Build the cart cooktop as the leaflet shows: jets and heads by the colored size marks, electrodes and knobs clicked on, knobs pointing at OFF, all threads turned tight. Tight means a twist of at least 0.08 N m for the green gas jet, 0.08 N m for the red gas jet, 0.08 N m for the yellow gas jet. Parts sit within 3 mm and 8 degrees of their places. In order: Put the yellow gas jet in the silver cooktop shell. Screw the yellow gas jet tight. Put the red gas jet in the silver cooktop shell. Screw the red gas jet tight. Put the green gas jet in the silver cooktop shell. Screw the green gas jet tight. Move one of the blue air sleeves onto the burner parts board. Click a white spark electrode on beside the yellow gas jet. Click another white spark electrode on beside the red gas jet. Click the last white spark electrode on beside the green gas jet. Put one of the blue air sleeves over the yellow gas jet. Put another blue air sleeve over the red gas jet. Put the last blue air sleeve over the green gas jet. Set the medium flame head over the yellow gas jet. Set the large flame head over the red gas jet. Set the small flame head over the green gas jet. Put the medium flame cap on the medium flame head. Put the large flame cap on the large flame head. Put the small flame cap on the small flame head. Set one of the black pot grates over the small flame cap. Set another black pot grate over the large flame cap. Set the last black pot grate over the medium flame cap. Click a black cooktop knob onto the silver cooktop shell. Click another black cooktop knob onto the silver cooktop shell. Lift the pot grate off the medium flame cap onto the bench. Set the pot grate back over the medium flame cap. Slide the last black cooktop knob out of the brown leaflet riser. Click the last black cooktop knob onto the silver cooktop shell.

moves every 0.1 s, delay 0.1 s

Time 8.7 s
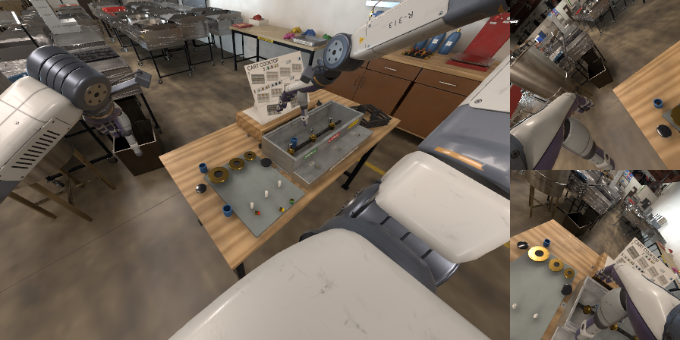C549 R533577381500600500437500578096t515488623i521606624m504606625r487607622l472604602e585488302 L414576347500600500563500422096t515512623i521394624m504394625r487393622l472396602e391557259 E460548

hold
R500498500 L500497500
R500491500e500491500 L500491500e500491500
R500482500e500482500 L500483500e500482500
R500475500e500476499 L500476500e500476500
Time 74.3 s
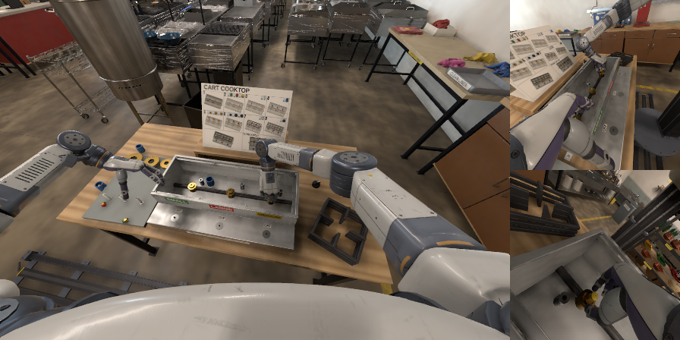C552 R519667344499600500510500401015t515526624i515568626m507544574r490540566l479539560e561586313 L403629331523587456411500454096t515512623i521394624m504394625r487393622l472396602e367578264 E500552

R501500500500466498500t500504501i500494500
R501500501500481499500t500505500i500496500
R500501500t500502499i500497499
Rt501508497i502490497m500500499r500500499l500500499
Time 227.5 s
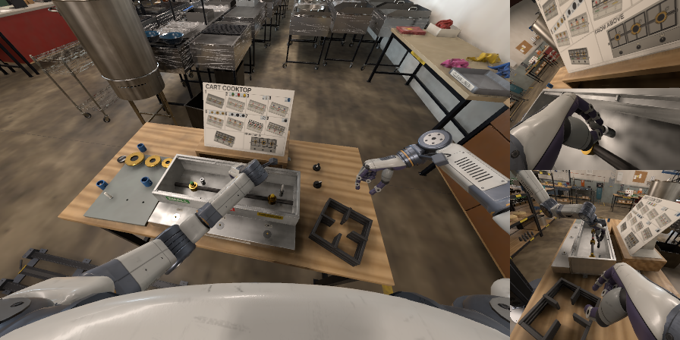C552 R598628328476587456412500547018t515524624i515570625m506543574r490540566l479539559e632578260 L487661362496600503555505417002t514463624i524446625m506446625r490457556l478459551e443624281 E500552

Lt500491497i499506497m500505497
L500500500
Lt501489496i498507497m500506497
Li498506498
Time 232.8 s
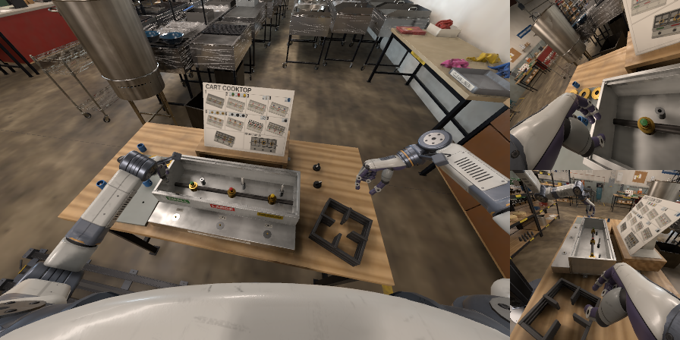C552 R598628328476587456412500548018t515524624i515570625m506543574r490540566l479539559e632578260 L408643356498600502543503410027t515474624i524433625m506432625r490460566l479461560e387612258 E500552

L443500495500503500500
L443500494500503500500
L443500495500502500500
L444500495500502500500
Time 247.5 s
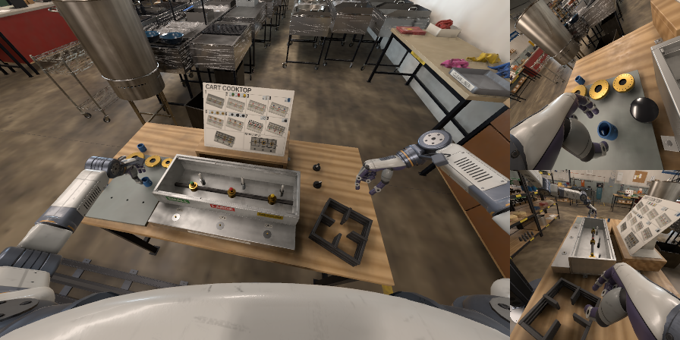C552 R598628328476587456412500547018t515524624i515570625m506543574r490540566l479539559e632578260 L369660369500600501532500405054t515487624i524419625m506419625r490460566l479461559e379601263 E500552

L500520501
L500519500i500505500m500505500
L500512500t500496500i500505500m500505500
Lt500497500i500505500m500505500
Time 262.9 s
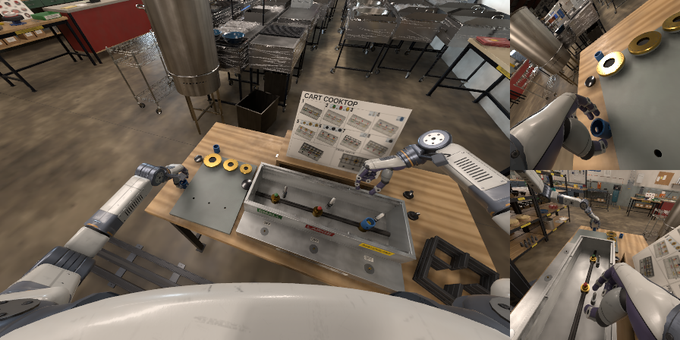C552 R598628328476587456412500547018t515524624i515570625m506543574r490540566l479539559e632578260 L414670368499600500490500401045t515483624i524423626m506423625r490460566l479461559e389612265 E500552

Li500506500m500505500
Lt500496500i500506500m500505500
Lt500496500i500506500m500505500
Lt500496500i499506500m500505500
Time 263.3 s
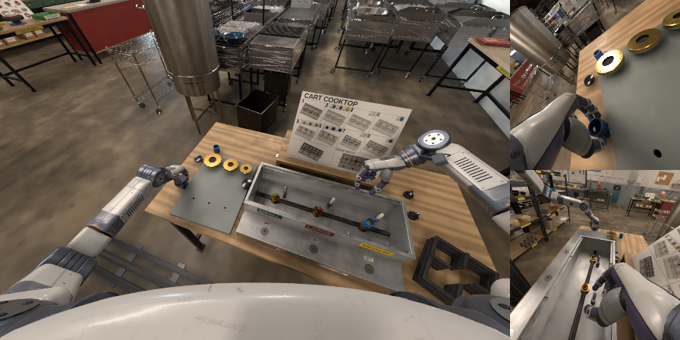C552 R598628328476587456412500547018t515524624i515570625m506543574r490540566l479539559e632578260 L414672368499600501490501401034t515479624i524431626m506429625r490460566l479461559e390612265 E500552

Lt500501500i499501500m500505500
Lt500498500i499503499m500501500
Lt500493499i499505499m500501499r500500499l500500499
Lt501487497i500506498m500502498r500500497l501500497
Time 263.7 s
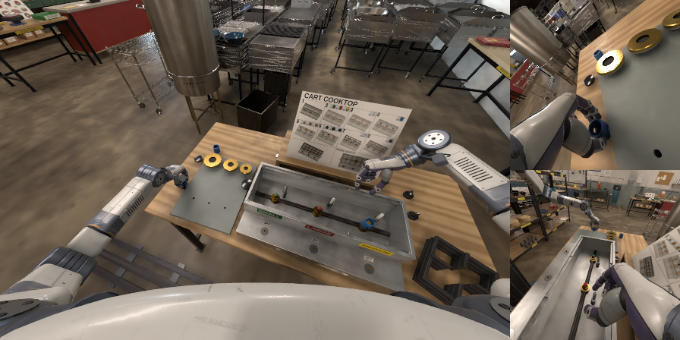C552 R598628328476587456412500547018t515524624i515570625m506543574r490540566l479539559e632578260 L414672368499600501490501401031t515479625i524433626m506433626r490460566l479461559e390612265 E500552

L500498500t501489498i500505499
L500490500500502500500i499506498m500504499r500500497
L502481499500504500500i499507498r500500497l501500497
L508471497500507500500
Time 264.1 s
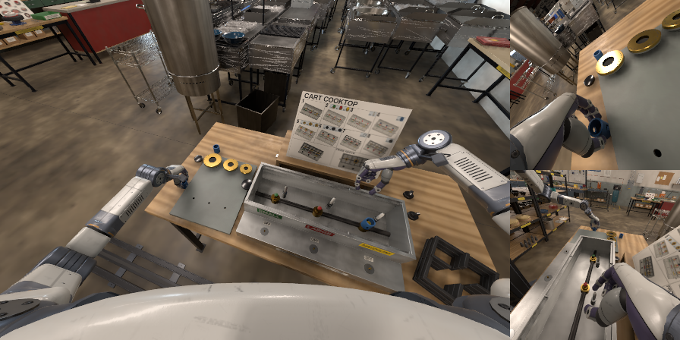C552 R598628328476587456412500547018t515524624i515570625m506543574r490540566l479539559e632578260 L414672368499600501489500401029t515477624i524433626m506432625r490460563l479461557e389611265 E500552

L518466495500510500500r500500497
L529466491500512500500t501489498r500500497l500500498
L539470488499513500500m500504499
L544473487499513500500t501487497i499507498m500505498r500499498l500499498
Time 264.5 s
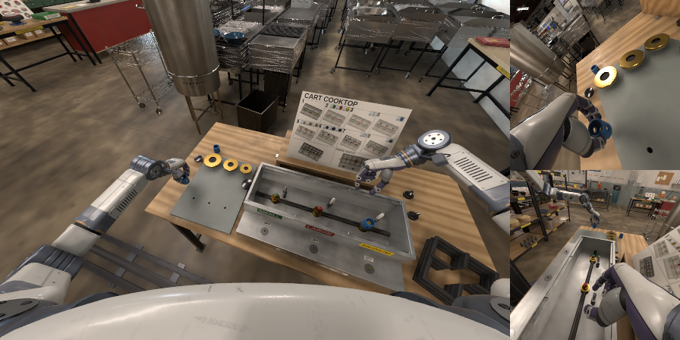C552 R598628328476587456412500547018t515524624i515570625m506543574r490540566l479539559e632578260 L421658366499600501476501403029t515477624i524434625m507433625r491460559l479461554e385608265 E500552

L545473487500514500500
L544473487500514500500r499499499l500499499
L544472487500513500500r499499499l500499499
L544472487500513500500
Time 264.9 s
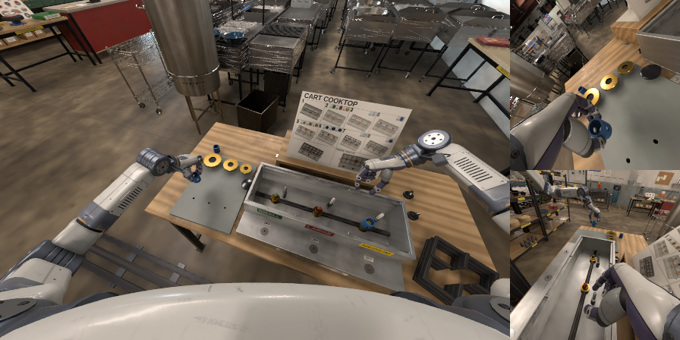C552 R598628328476587456412500547018t515524624i515570625m506543574r490540566l479539559e632578260 L439647360499600501458500409029t515477624i525434625m507433625r490459558l479460552e386607268 E500552

L544473487499513499500
L539476488499512499500t501489498i498507499r500499499l500499499
L535478490500511500500t501490498i498506499m499504499
L527483492500509500500r500499499
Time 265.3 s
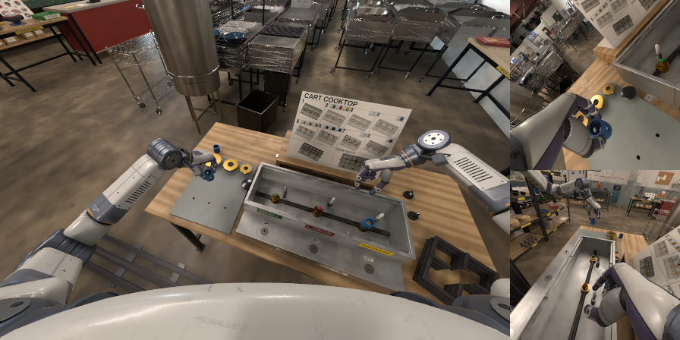C552 R598628328476587456412500547018t515524624i515570625m506543574r490540566l479539559e632578260 L456636354499600501442500418029t515477624i525434625m507433625r490458557l479459551e389607274 E500552

L519488494500506500500t501491498
L509494497r500499500
hold
L500500500
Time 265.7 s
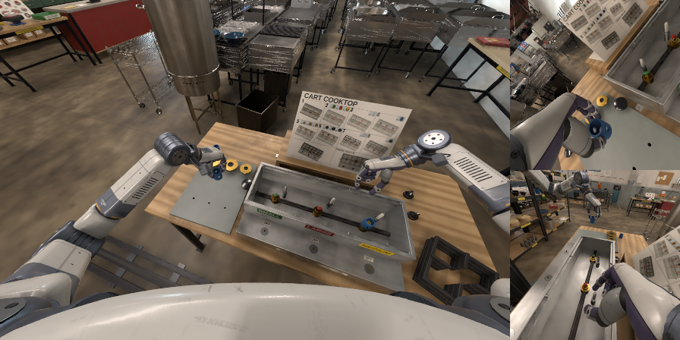C552 R598628328476587456412500547018t515524624i515570625m506543574r490540566l479539559e632578260 L464631351499600501435500424029t515477624i524434626m506433625r490458556l478458551e392607278 E500552

hold
hold
B500500494
B500500482
B500499469
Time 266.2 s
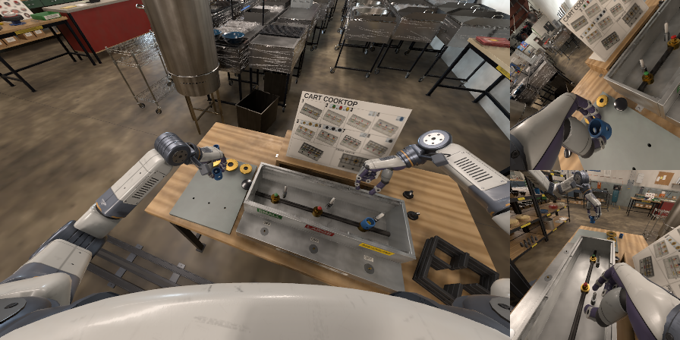C552 R598628328476587456412500547018t515524624i515570625m506543574r490540566l479539559e632578260 L465631351499600501435500424029t515478624i524434626m506433625r490457556l478458551e393607278 E500552

B500499457
B500499446
B500499437
B499499430
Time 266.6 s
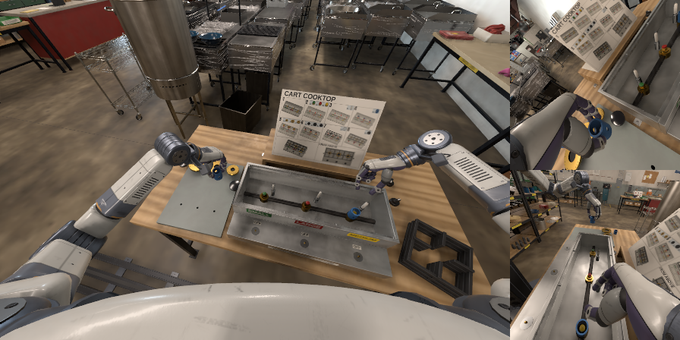C552 R598628328477587456412500547018t515524624i515570625m506543574r490540566l479539559e632578260 L465631351499600501435500424029t515478624i524434626m506433625r490457556l478458551e393607278 E500552

B499499425
B500498421
B501498420
B500498422
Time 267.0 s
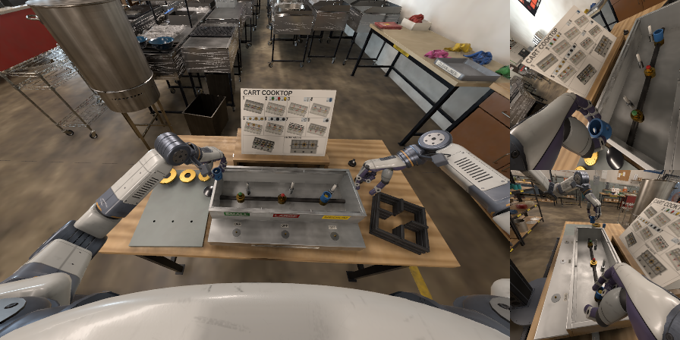C552 R598628328476587456412500548018t515524624i515570625m506543574r490540566l479539559e633578260 L465631352499600501435500424029t515478624i524434626m506433625r490457556l478458551e393607278 E500552

B500499426
B500499431
Lt500490498m500503499l500500501 B500499439
B500499449
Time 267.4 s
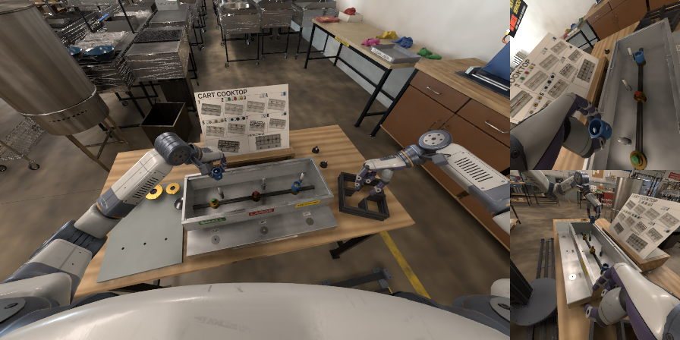C552 R598628328476587456412500548018t515524624i515570625m506543574r490540566l479539559e632578260 L464631351499600501435500424029t515478624i524434626m506433625r490457556l478458551e392607278 E500552

B500499459
B500500471
B500500485
hold
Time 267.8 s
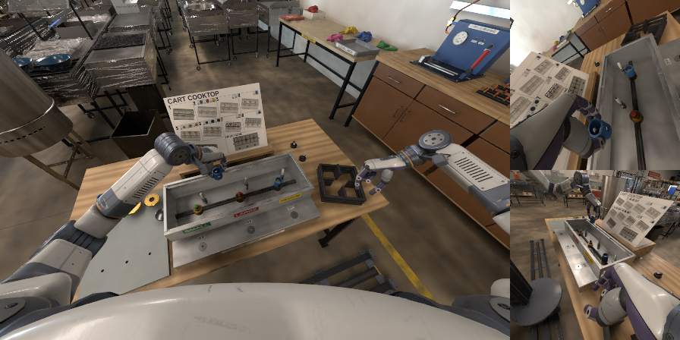C552 R598628328476587456412500548018t515524624i515570625m506543574r490540566l479539559e632578259 L464631351499600501435500424029t514477624i524434626m506433625r490457556l478458551e393607279 E500552

hold
hold
hold
hold
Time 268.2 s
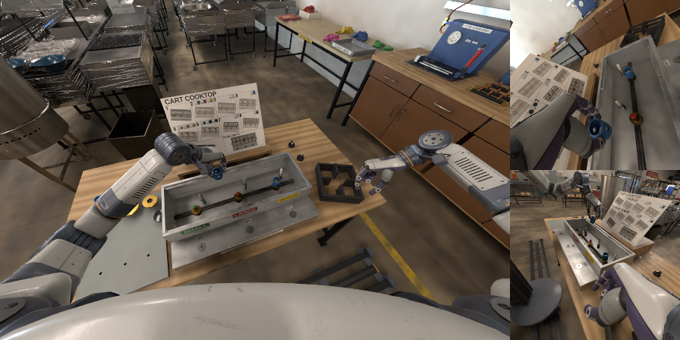C552 R598628328476587456412500547018t515524624i515570625m506543574r490540566l479539559e632578260 L465631352499600501435500424029t514477624i524434626m506433625r490457556l478458551e393607278 E500552

hold
hold
hold
L503503499500501500500
L506507498500502500500
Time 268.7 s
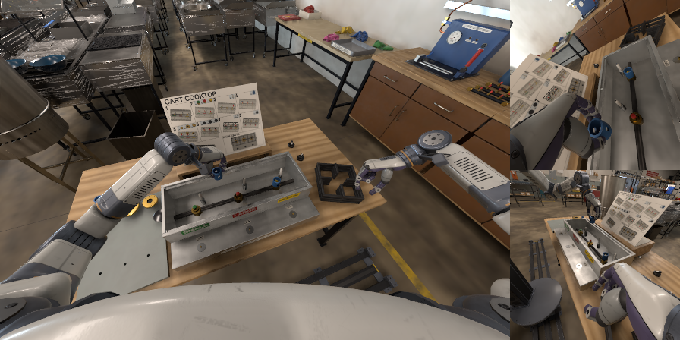C552 R598628328476587456412500547018t515524624i515570625m506543574r490540566l479539559e632578260 L465631351499600501435500424029t514477624i524434626m506433625r490457556l478458551e393607278 E500552

L512514497500503500500
L517520496500505500500
L524527494500507499500
L527532493500509500500
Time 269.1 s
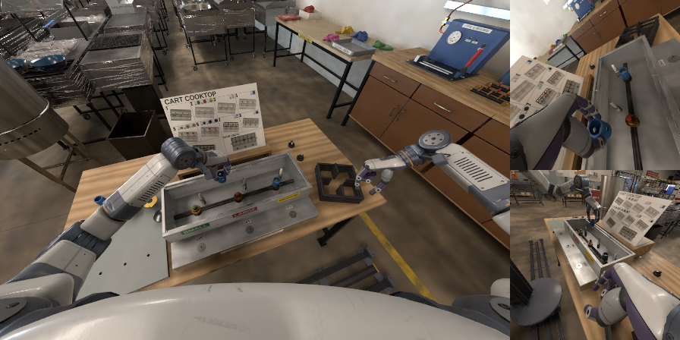C552 R598628328476587456412500547018t515524624i515570625m506543574r490540566l479539559e632578260 L468635351499600501433500426029t514477624i524434626m506433625r490457556l478458551e395609278 E500552

L528533492500509500500
L525530493500508500500
L515526496500506499500t501489498i500507498m500504499
L507520498500504499500
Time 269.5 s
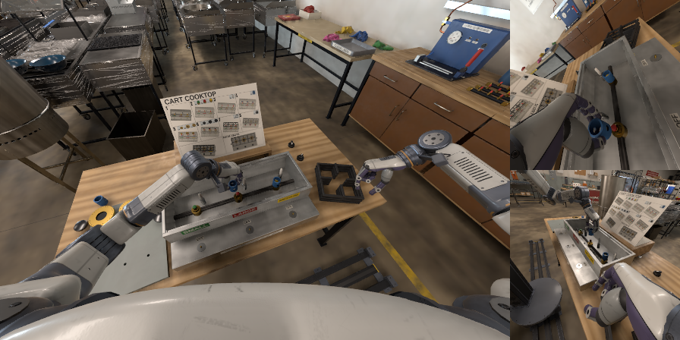C552 R598628328476587456412500547018t515524624i515570625m506543574r490540566l479539559e632578260 L480649347499600501423500436029t514477624i524434626m506433625r490457556l478458551e401614277 E500552

L501511499t501488498i499507498l500500499
L500503500500501500500
hold
hold
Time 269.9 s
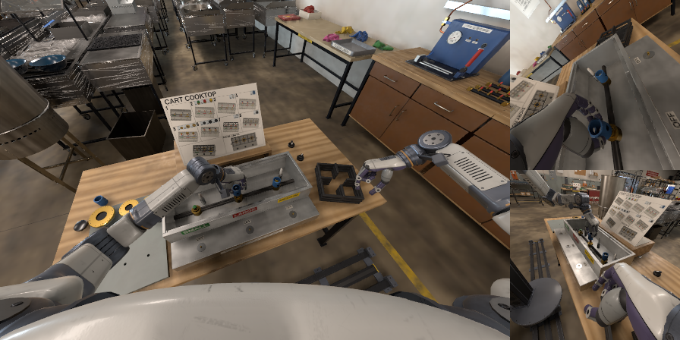C552 R598628328476587456412500547018t515524624i515570625m506543574r490540566l479539559e632578260 L482654347500600501421501439029t514477624i524434626m506433625r490457556l478458551e403615277 E500552

L500501500
L500503500
L501505500
L501505500
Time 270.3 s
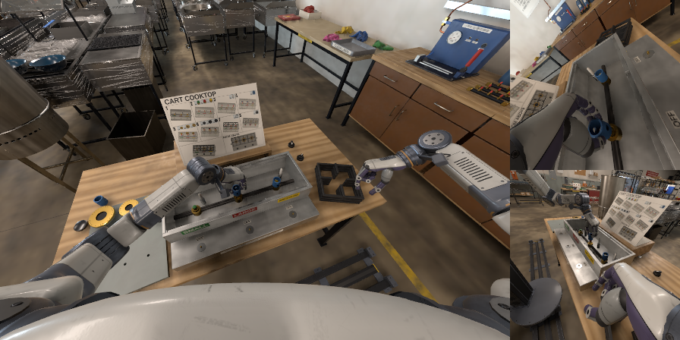C552 R598628328476587456412500547018t515524624i515570625m506543574r490540566l479539559e632578260 L481655347500600501421500439029t514477624i524434626m506433625r490457556l478458551e403615277 E500552

L502505500
L502505500
L501506500
L500506500
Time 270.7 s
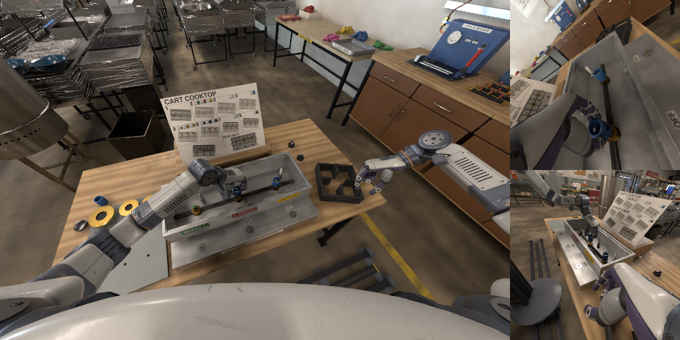C552 R598628328476587456412500547018t515524624i515570625m506543574r490540566l479539559e632578260 L482657347500600501421500439029t514477624i524434626m506433625r490457556l478458551e403616276 E500552

L500506500
L500506500
L500507499
L500506499
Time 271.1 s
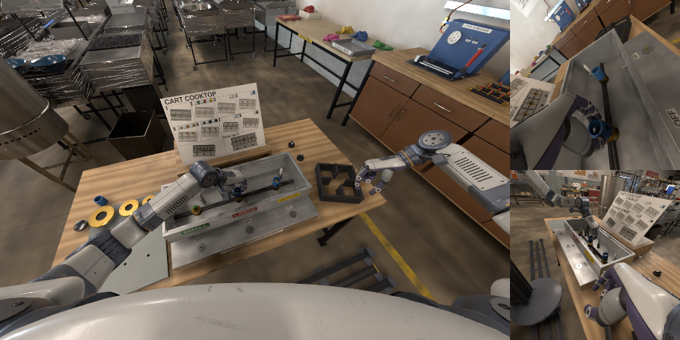C552 R598628328476587456412500547018t515524624i515570625m506543574r490540566l479539559e632578260 L482660347500600501421500439029t514477624i524434626m506433625r490457556l478458551e404616276 E500552

L500506500
L500506500
L500506500
L500504500
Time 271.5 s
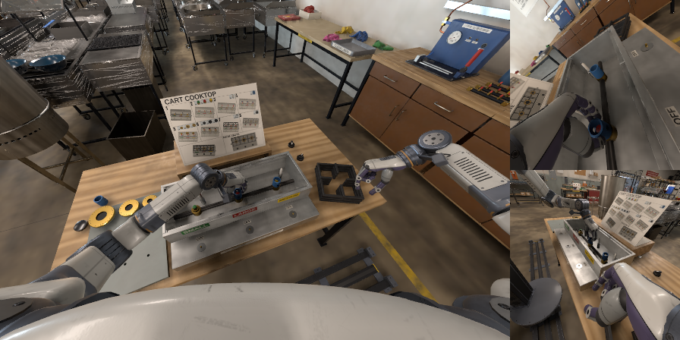C552 R598628328476587456412500547018t515524624i515570625m506543574r490540566l479539559e632578260 L482662347500600501421500439029t514477624i524434626m506433625r490457556l478458551e404617275 E500552

L500502500
Lm500505498
Lt502487497
hold
Lt501493499i499504499m500503499
L500500500t499500500i500499500m500500501
Lt500502500i500498500m500498500
Lt500504500i500496500m500496500
Lt500510500i500487500m500488500r500501502l500501501
Lt501509500m500488500r500500504l501502505
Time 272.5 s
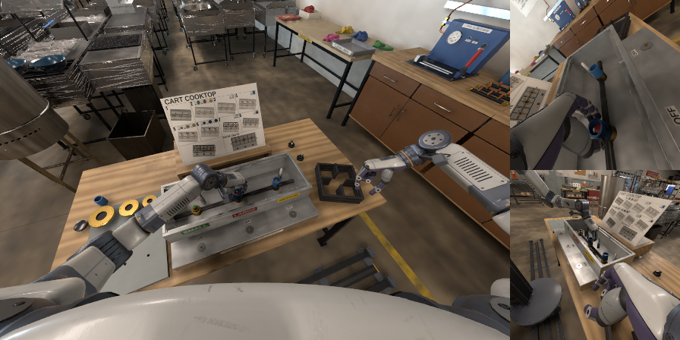C552 R598628328476587456412500547018t515524624i515570625m506543574r490540566l479539559e632578260 L482663347500600501421500439033t514480624i524432626m506431625r490457556l478458551e404617275 E500552

Lt501504500i500492500m500492500r500502506l501501504
Lr500501503l501502504
Lr500503504l501501504
Lr500502503l500501504
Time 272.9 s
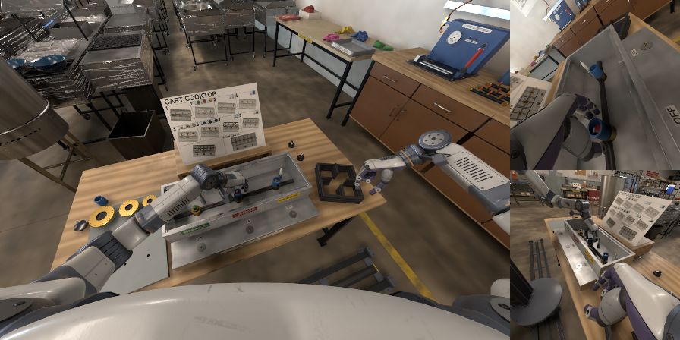C552 R598628328476587456412500547018t515524624i515570625m506543574r490540566l479539559e632578260 L482663347500600501421500439052t515487624i524421626m506420625r490458561l478460555e404617275 E500552

Lm501500500r500501503l500499503
L499494500500499500500r500500502l500500502
L498484500
L491473500500496500500r500499501
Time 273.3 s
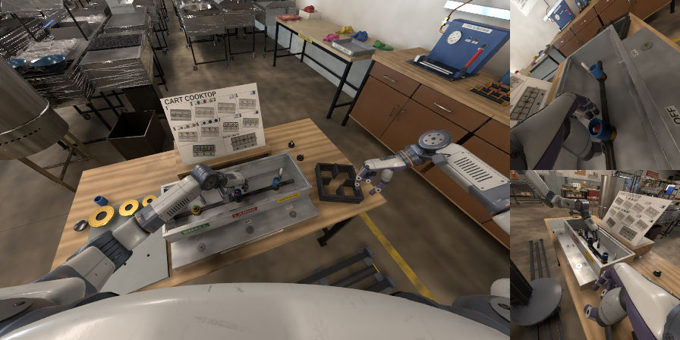C552 R598628328476587456412500547018t515524624i515570625m506543574r490540566l479539559e632578260 L482662347500600501421500439051t515486624i524421626m506420625r490460565l478461559e404617275 E500552

L481466500500492500500
L471465499500488500500t500502500i500498500m500498500
L465470499500486500500
L463478499500484500500
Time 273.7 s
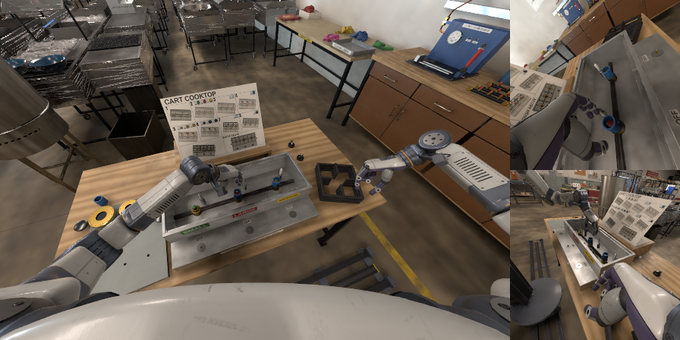C552 R598628328476587456412500547018t515524624i515570625m506543574r490540566l479539559e632578260 L475650347500600501428501431051t515486624i524420626m507420625r490460566l479461560e398614274 E500552

L463487499500482500500
L462494499499481500500
L460498499499480500500
L459500499500480500500
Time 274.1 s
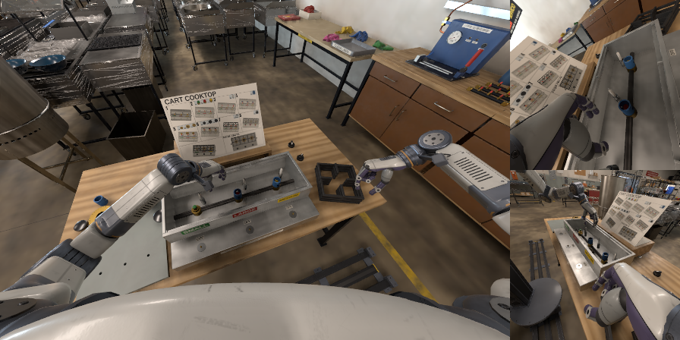C552 R598628328476587456412500548018t515524624i515570625m506543574r490540566l479539559e632578260 L459643347500600501448501415054t515488624i524419626m507418625r490459566l479461560e390611267 E500552

L458501499500480500500
L459500499500480500500
L460500499500480501500
L459501499500480501500
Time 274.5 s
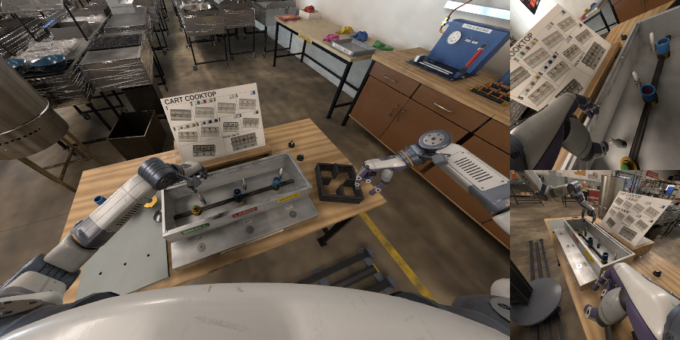C552 R598628328476587456412500548018t515524624i515570625m506543574r490540566l479539559e632578260 L445643347500600501470501404054t515488624i524419626m507418625r490459566l479461560e384609259 E500552

L459501499500480500500
L459500499499480500500
L459500499499481501500
L459500499500480501500
